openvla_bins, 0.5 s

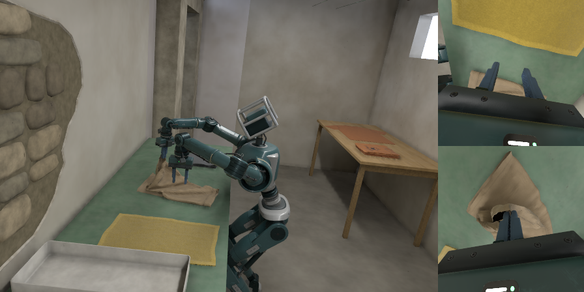R -334 61 1935, -16 93 33, 66 -15 74, 2. L -188 166 1538, -10 95 31, -99 -11 2, 46. Base. Camera 866, 10 -95 -31

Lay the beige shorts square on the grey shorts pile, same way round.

107 135 166 135 99 123 2 128 128 128 128 128 128 106 128 128 128
